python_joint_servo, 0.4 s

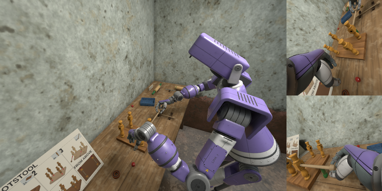R joints 49 59 -55 107 50 -15 65, 498 -128 890, 10 76 -65, 99 -4 11, 16, tips 14 29 124, 23 61 125, 6 60 126, -10 43 55. L joints 37 36 7 115 48 -87 -36, 494 312 953, 21 23 -95, -74 68 0, 41, tips 15 -19 124, 23 -75 125, 7 -75 125, -10 -40 66. Torso joints 458. Base. Camera 191 734 1583, 41 -77 -50, -89 -45 -4
right.servo_j([0.864, 1.034, -0.952, 1.876, 0.866, -0.258, 1.132])
right.gripper.move(0.016)
right.move_thumb(0.014, 0.029, 0.124)
right.move_index(0.023, 0.061, 0.125)
right.move_middle(0.006, 0.060, 0.126)
right.move_ring(-0.010, 0.043, 0.055)
left.servo_j([0.638, 0.626, 0.116, 2.001, 0.837, -1.511, -0.620])
left.gripper.move(0.041)
left.move_thumb(0.015, -0.019, 0.124)
left.move_index(0.023, -0.075, 0.125)
left.move_middle(0.007, -0.075, 0.125)
left.move_ring(-0.010, -0.040, 0.066)
torso.move(0.458)
base.move(0.000, 0.000, 0.000)

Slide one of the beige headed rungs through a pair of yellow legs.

right.servo_j([0.854, 1.019, -0.936, 1.880, 0.845, -0.273, 1.142])
right.gripper.move(0.001)
right.move_thumb(0.016, 0.051, 0.117)
right.move_index(0.021, 0.050, 0.122)
right.move_middle(0.006, 0.049, 0.121)
left.move_index(0.023, -0.074, 0.125)
